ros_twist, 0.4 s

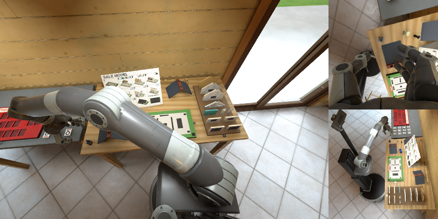R 304 684 207, 9 -3 -100, 98 -15 10, 70, tips 0 -48 176, 30 45 178, 0 45 178, -30 45 178. Base. Head 1 57. Camera 10 160 900, 55 1 -83, 2 -100 0

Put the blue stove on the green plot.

twist: {linear: {x: -0.003, y: 0.007, z: -0.073}, angular: {x: -0.01, y: -0.01, z: -0.01}}
gripper: {position: 0.070}
thumb: {thumb_x: 0.000, thumb_y: 0.000, thumb_z: 0.000}
index: {index_x: 0.000, index_y: 0.000, index_z: 0.000}
middle: {middle_x: 0.000, middle_y: 0.000, middle_z: 0.000}
ring: {ring_x: 0.000, ring_y: 0.000, ring_z: 0.000}
cmd_vel: {linear: {x: 0.000, y: 0.000}, angular: {z: 0.000}}
head: {pan: 0.00, tilt: 0.00}
